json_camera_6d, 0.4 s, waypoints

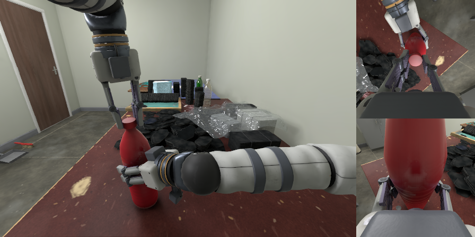R -115 131 421, -67 17 72, 65 -35 68, 71. L -118 0 354, 6 91 42, -87 25 -42, 31. Camera 405, 0 -93 -36
{"right": {"position": [-0.115, 0.131, 0.421], "rotation": [-0.367, -0.922, -0.124, 0.646, -0.348, 0.680], "gripper": 0.071}, "left": {"position": [-0.118, 0.000, 0.354], "rotation": [0.490, 0.340, -0.803, -0.870, 0.254, -0.423], "gripper": 0.031}}

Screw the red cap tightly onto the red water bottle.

{"right": {"position": [-0.115, 0.131, 0.421], "rotation": [-0.366, -0.922, -0.123, 0.649, -0.348, 0.676], "gripper": 0.069}, "left": {"position": [-0.118, 0.000, 0.354], "rotation": [0.478, 0.341, -0.809, -0.876, 0.252, -0.412], "gripper": 0.000}}
